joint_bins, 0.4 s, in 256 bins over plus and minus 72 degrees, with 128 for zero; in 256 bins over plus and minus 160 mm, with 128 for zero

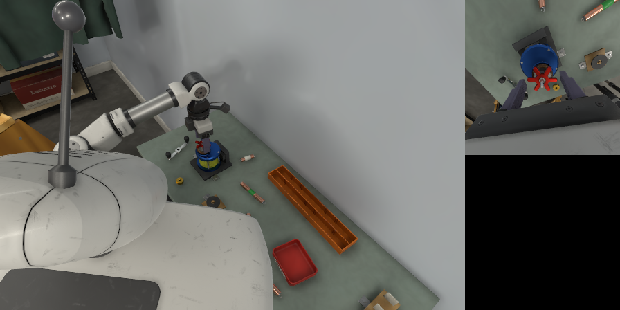R joints -56 104 75 106 72 100 5, 699 0 135, 0 0 -100, -86 -51 0, 68. Torso joints 561. Camera 28 -186 826, 67 8 -74, 11 -99 -1

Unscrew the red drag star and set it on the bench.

128 127 128 128 129 129 209 157 129
